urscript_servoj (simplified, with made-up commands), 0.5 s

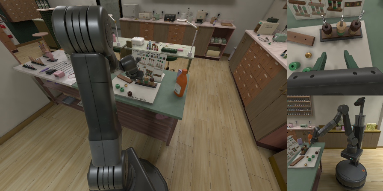R joints 29 30 93 -23 31 -139, 502 -364 113, 31 -40 -86, -79 -61 0, 49. Torso joints 236. Base. Head -32 43. Camera -98 -44 594, 62 -38 -68, -52 -85 0
servoj([0.5047, 0.5226, 1.6294, -0.4023, 0.5330, -2.4344])
rq_move(142)
set_torso([0.236])
set_base([0.000, 0.000, 0.0000])
set_head([-0.5500, 0.7503])

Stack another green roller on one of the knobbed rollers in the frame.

servoj([0.2923, 0.5683, 1.6931, -0.6202, 0.5200, -2.0354])
set_base([0.000, 0.000, 0.0001])
set_head([-0.5477, 0.7511])
